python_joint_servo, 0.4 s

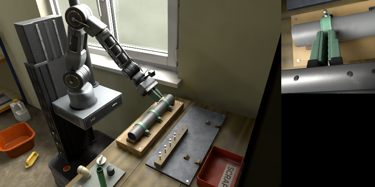R joints -26 9 138 -134 27 -28, 480 137 71, 81 4 -58, 4 -100 0, 6. Torso joints 344. Base. Camera 961 -568 612, -55 66 -51, 79 61 -7
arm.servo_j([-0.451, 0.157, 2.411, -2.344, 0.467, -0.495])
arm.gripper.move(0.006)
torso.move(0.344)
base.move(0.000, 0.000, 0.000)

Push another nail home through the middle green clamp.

arm.servo_j([-0.447, 0.146, 2.404, -2.319, 0.451, -0.527])
arm.gripper.move(0.020)
